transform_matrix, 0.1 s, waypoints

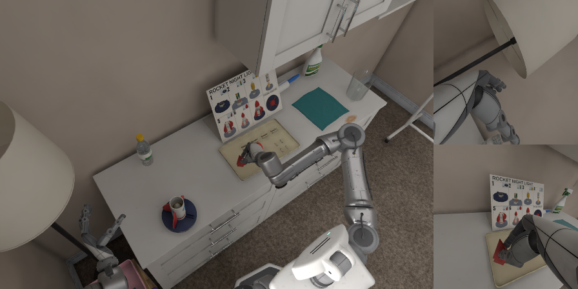R 614 -47 151, 24 30 -92, 86 -51 6, 0, tips 17 41 134, 18 56 135, 7 49 68, -11 46 60. L 528 546 356, 76 -63 16, -63 -77 -3, 104, tips 9 10 133, 25 -112 135, 7 -113 135, -11 -113 131. Base. Camera 35 392 1333, 49 -26 -83, -44 -90 2
right matrix: 0.454 0.858 0.242 0.614 0.804 -0.511 0.303 -0.047 0.384 0.058 -0.922 0.151; gripper: 0.000; thumb: 0.017 0.041 0.134; index: 0.018 0.056 0.135; middle: 0.007 0.049 0.068; ring: -0.011 0.046 0.060
left matrix: -0.145 -0.634 0.759 0.528 0.078 -0.773 -0.630 0.546 0.986 -0.033 0.162 0.356; gripper: 0.104; thumb: 0.009 0.010 0.133; index: 0.025 -0.112 0.135; middle: 0.007 -0.113 0.135; ring: -0.011 -0.113 0.131
base: 0.000 0.000 0.000

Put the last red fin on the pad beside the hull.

right matrix: 0.447 0.864 0.231 0.615 0.810 -0.501 0.304 -0.047 0.378 0.051 -0.924 0.151; thumb: 0.019 0.074 0.118; index: 0.025 0.024 0.117; middle: 0.007 0.048 0.068
left matrix: -0.145 -0.634 0.759 0.529 0.078 -0.773 -0.630 0.545 0.986 -0.033 0.161 0.356
